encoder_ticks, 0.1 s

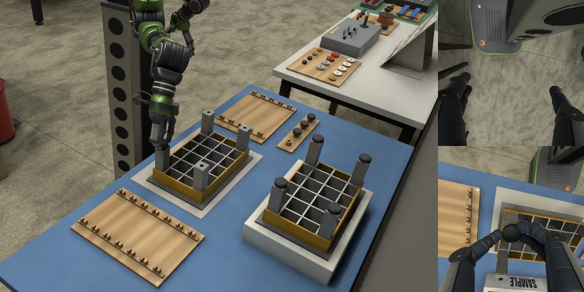R joints 49 -14 116 -21 -72 -144, 278 -501 145, 0 4 -100, -11 99 4, 25, tips 0 -22 145, 12 18 147, -12 21 147. L joints 3 -62 122 -4 -106 -5, -49 223 78, -10 0 -99, -99 5 10, 126, tips 0 75 145, 12 -74 147, -12 -74 147. Torso joints 788. Base. Camera 719 -1307 822, -26 76 -60, 92 39 9
2604,1894,3369,1805,1233,407,25,0,-22,145,12,18,147,-12,21,147,2077,1344,3434,2002,846,1989,126,0,75,145,12,-74,147,-12,-74,147,788,0,0,2048

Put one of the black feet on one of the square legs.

2597,1890,3389,1792,1232,411,30,0,-25,145,12,21,147,-12,24,147,2076,1344,3434,2002,846,1989,126,0,75,145,12,-74,147,-12,-74,147,788,0,0,2048
